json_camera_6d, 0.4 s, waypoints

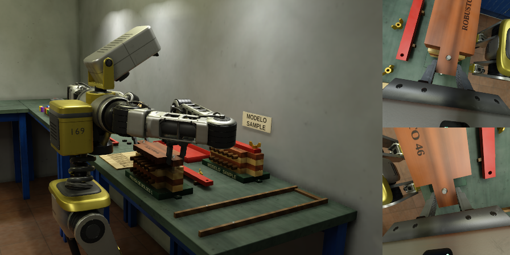R -59 121 1425, -13 92 36, 85 -8 52, 44. L -218 65 1674, 27 91 -31, -85 8 -52, 44. Base. Camera 1400, 3 -98 -19
{"right": {"position": [-0.059, 0.121, 1.425], "rotation": [-0.508, -0.374, 0.776, 0.851, -0.078, 0.519], "gripper": 0.044}, "left": {"position": [-0.218, 0.065, 1.674], "rotation": [0.452, -0.403, -0.795, -0.849, 0.077, -0.522], "gripper": 0.044}, "base": [0.000, 0.000, 0.000]}

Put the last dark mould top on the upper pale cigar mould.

{"right": {"position": [-0.058, 0.134, 1.427], "rotation": [-0.508, -0.376, 0.775, 0.851, -0.080, 0.519], "gripper": 0.030}, "left": {"position": [-0.219, 0.078, 1.677], "rotation": [0.453, -0.398, -0.798, -0.851, 0.074, -0.520], "gripper": 0.031}, "base": [0.000, 0.000, 0.000]}
